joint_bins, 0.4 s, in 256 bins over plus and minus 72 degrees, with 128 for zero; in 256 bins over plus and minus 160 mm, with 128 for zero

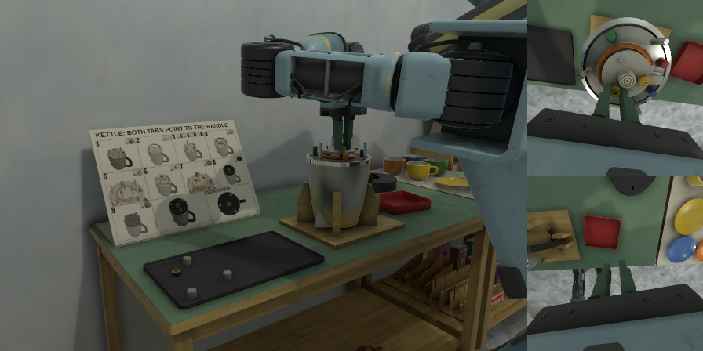R joints 129 69 -80 122 -74 106 -125, 393 -329 297, -1 0 -100, 1 -100 0, 16. L joints 122 18 -85 105 97 -95 73, 428 19 228, -1 0 -100, -25 -97 0, 17. Torso joints 404. Base. Camera -159 874 395, 69 -68 -23, -70 -71 0

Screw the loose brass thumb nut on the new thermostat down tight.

128 128 128 128 128 128 128 37 125 128 131 127 126 125 45 26 129 128 128 128
